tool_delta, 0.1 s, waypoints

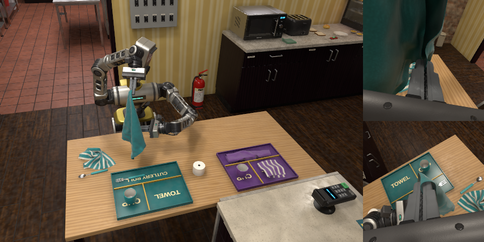R -211 705 1204, -4 69 -72, -100 0 5, 2. L -200 943 1220, -99 14 5, 5 0 100, 2. Base. Camera 1178, 2 58 81, 100 -4 0

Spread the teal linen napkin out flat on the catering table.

R501501501500500500501 L500502498500501499501
